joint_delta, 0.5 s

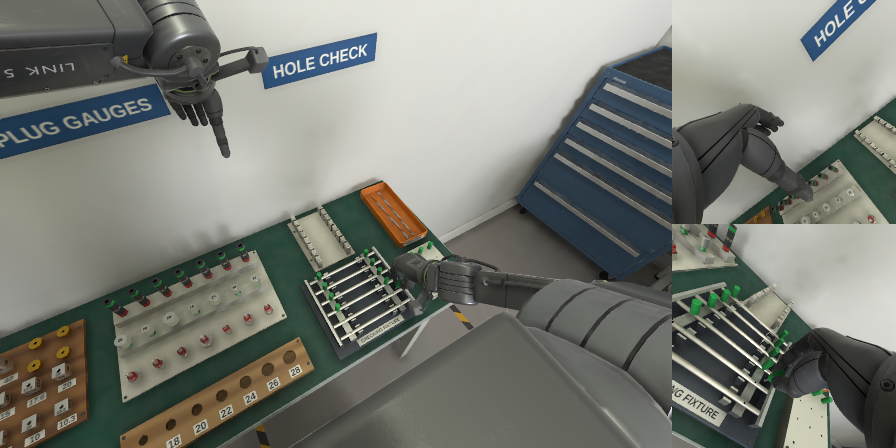R joints -37 63 -9 124 3 -39 60, 336 -328 918, 7 0 -100, 100 2 7, 6, tips 12 29 104, 17 48 105, 3 47 105, -8 34 55, -18 33 50. L joints 120 6 -110 84 -95 69 -99, 562 -65 1278, 0 0 -100, -100 0 0, 81, tips 13 10 103, 18 -89 104, 3 -90 105, -11 -90 102, -24 -88 86. Torso joints 893. Base. Head -29 52. Camera 119 -38 1556, 54 -30 -79, -48 -88 0

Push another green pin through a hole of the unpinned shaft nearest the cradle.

R562472441486499452466494t501507498i500495498m500500500r500500500l500500500 B500500500
